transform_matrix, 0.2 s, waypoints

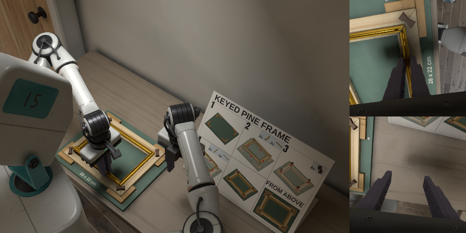R 450 -80 1019, 0 0 -100, 32 -95 0, 64. L 294 136 902, 0 7 -100, -96 -28 -1, 11. Base. Camera 52 -653 2071, 36 55 -75, 83 -56 -1
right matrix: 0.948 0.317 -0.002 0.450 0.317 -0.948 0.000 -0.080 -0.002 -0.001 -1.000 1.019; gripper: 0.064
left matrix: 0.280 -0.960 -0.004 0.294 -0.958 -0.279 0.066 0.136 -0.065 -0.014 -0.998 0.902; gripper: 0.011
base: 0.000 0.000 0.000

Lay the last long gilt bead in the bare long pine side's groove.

left matrix: 0.280 -0.960 -0.002 0.295 -0.958 -0.280 0.065 0.134 -0.063 -0.016 -0.998 0.897; gripper: 0.000
